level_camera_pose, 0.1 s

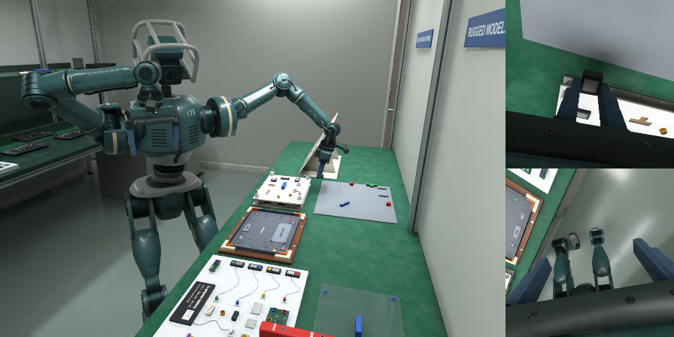R -278 271 978, 0 100 0, -88 0 -47, 110. L 306 539 1520, -19 98 6, -22 1 -97, 24. Base. Camera 616, 0 32 95, 100 0 0
R431568494500600500412500453110 L577635630481598506478501403024 B500500500

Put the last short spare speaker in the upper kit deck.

L562632627480598506475501403000
